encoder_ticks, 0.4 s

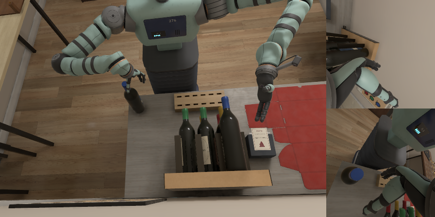R joints 68 65 -46 131 143 -110 -30, 320 -162 315, 39 -12 -91, -74 54 -39, 81, tips 13 -10 103, 18 89 104, 3 90 105. L joints 127 95 -124 117 -10 -19 -64, 560 287 559, 71 -46 53, -60 0 80, 81, tips 12 11 103, 18 -89 104, 3 -89 106. Torso joints 329. Base. Camera 799 59 1140, -39 -10 -91, 2 99 -12
2823,2783,1526,3544,3671,796,1703,81,13,-10,103,18,89,104,3,90,105,3495,3135,641,3375,1931,1836,1315,81,12,11,103,18,-89,104,3,-89,106,329,0,0,2048

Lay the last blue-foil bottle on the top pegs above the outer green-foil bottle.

2550,2892,1745,3563,3685,921,1419,81,13,-10,103,18,89,104,3,90,105,3493,3134,642,3374,1930,1835,1317,81,13,10,103,17,-89,104,3,-90,106,329,0,0,2048
